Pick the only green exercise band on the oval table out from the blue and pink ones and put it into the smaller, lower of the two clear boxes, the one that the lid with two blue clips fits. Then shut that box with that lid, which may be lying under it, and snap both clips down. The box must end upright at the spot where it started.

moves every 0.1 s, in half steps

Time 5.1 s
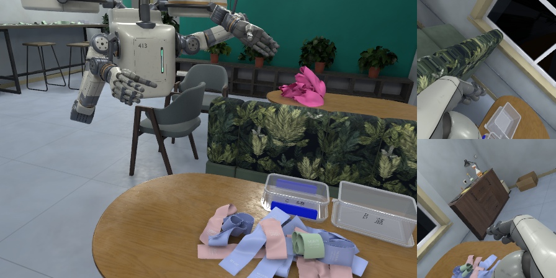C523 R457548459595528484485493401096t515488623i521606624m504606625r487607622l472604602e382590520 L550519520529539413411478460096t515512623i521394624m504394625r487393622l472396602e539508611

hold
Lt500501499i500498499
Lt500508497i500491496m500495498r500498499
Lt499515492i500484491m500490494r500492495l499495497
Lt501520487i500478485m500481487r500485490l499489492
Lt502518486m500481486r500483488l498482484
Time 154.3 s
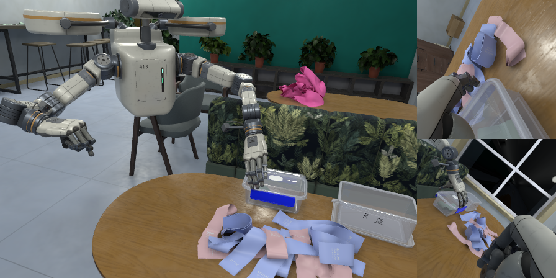C523 R421591434550586498586450496000t521544580i517547624m506544575r490540566l478539560e364578494 L547620460537592488532499595096t515529613i521378614m504377615r488377611l471381590e538564554

L500494496t500495503i500505504m500505504r500505504l501507506
Lr500505504l500503503
Lt500499501i500504503m500505504r500505503l500504504
Li500506504m500505504
Lt500499501i500503502m500501501r500505503l500505504
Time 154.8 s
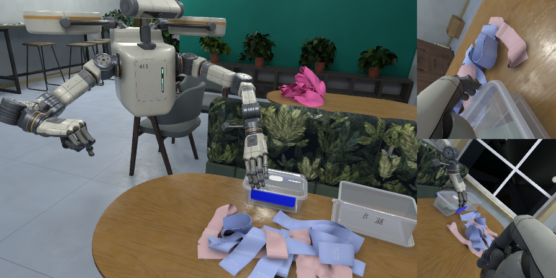C523 R421591434550586498586450496000t521544580i517547624m506544575r490540566l478539560e364578494 L547619459537592488532499595096t515524616i520384618m504384620r488386617l472388597e538564554

Lt500493502i500506502m500502499
Lt501485505i500509502m500503499
Lt500483505i500510503m500504500
Lt500484505i500514505m500507502r500505501l500502502
Lt500483505m500507503
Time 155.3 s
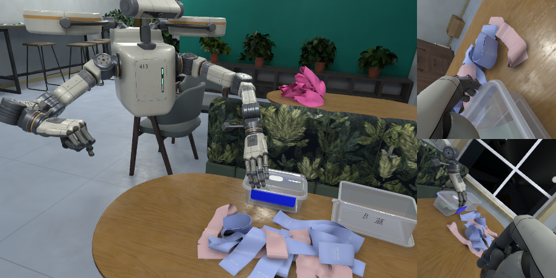C523 R421591434550586498586450496000t521544580i517547624m506544575r490540566l478539560e364578494 L547619460537592488532499595096t515520618i521384618m504385619r488388619l472392600e538564554

Lt500484505i500514506
Lr500502501
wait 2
Lt499485504i500512504m500505501
Lt499488503i500511504
L503504499t499491502i500509504m500504501
L514504493t499493502i500509504
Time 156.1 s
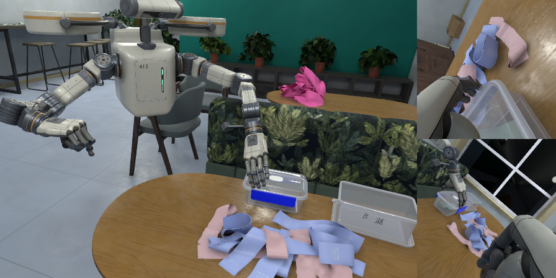C523 R421591434550586498586450496000t521544580i517547624m506544575r490540566l478539560e364578494 L547619459537592488532499595096t516520619i521383618m504385620r488390620l472395602e538564554

L529504489i500511504
L536504488t498494501i500511504
L535504490t498495501i500509503
L538504489t498494501i500510504
L536502488t499490503i500512505m500506502r501503501
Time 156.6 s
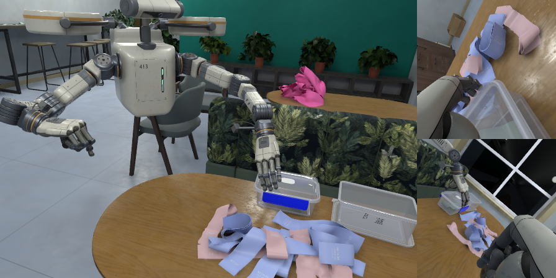C523 R421591434550586498586450496000t521544580i517547624m506544575r490540566l478539560e364578494 L556619456537592488532500595096t515520618i521384619m504385621r488390620l472395602e535564549

L531502490t499486504i500513505m500507502
L526502492i500514505
L523502493r500503501
L519504493t499489503i500512504
Lt499490503i500511504m500506501
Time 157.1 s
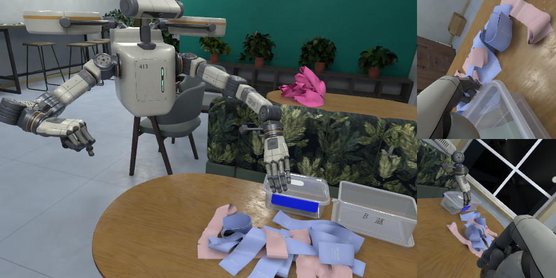C523 R421591434550586498586450496000t521544580i517547624m506544575r490540566l478539560e364578494 L562619454537592488532500595096t515520619i521385619m504386621r488390620l472395602e530565543

L504504500t499491502i500510504
Lt499492502i499511504
hold
Lt501494502i500508503m500504501r500502501
L502502501t499498500i500503501m500501500r500501500l500499500
L502500501t500501499i500499499m500499499r500499499
L500498500t499503498i500497498m500497498r500497498l500497498
L500490500t500505497i500495496m500495496r500495497l500495496
L497460501t499506496i500495496m500494495r500493495l500490492
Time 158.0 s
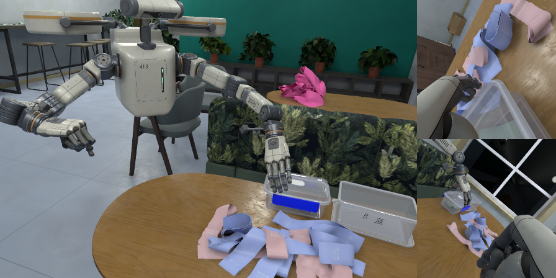C523 R421591434550586498586450496000t521544580i517547624m506544575r490540566l478539560e364578494 L563618454537592488532499595096t515523617i521381616m504382618r488387618l472392600e530564543

L491432505497498501500t497504497i500497498m500496497r500491494e530464527
L476428515495494502500t500502499i500499500l500492494
L457440527494492504500i500501501
L442446535493492506500t502500500
L433442542492490507500
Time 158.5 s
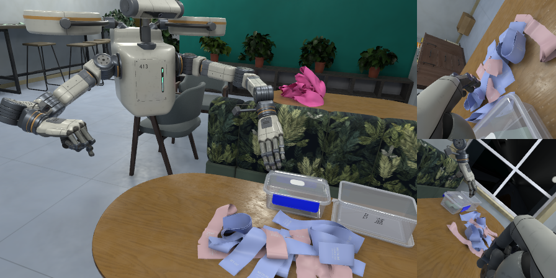C523 R421591434550586498586450496000t521544580i517547624m506544575r490540566l478539560e364578494 L554601459536592485527505596096t515528614i521379615m504378615r488379612l472383593e540556555

L428440544491488509500
L428442542490488508500
L447458529493492506500
L476482514
L496498500
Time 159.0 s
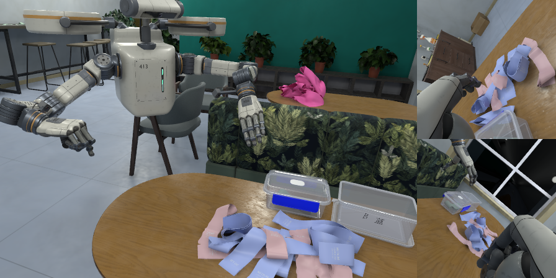C523 R421591434550586498586450496000t521544580i517547624m506544575r490540566l478539560e364578494 L540589468533593482519513597096t515527614i521379615m504378615r488378612l472383593e545552566

hold
L498500499
hold
hold
hold
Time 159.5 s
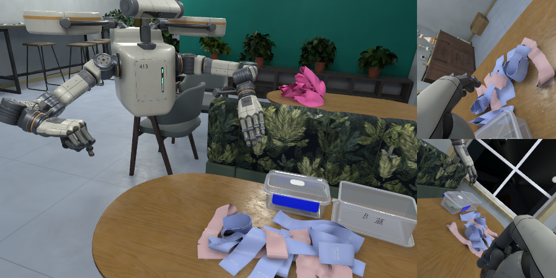C523 R421591434550586498586450496000t521544580i517547624m506544575r490540566l478539560e364578494 L539589468533593482519512597096t515527614i521379615m504378615r488378612l472383593e545552565

hold
hold
hold
hold
hold
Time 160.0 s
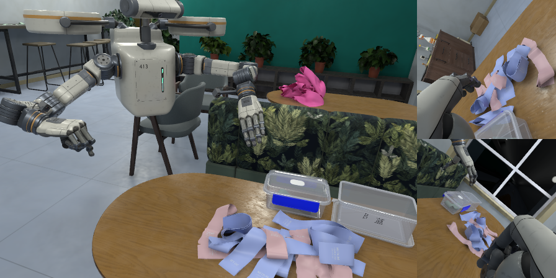C523 R421591434550586498586450496000t521544580i517547624m506544575r490540566l478539560e364578494 L539589468533593482519512597096t515527614i521379615m504378615r488378612l472383593e545552565

done
